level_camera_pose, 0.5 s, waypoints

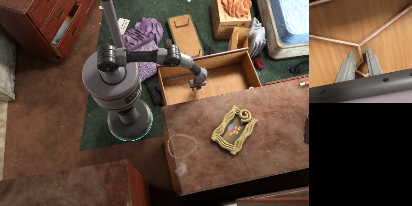R 234 1675 781, -1 99 10, 98 -1 20, 24. Camera 1705, -4 93 37, 100 4 0
R558919445499599510598499520024

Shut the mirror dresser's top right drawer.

R558880449499600504598500520000
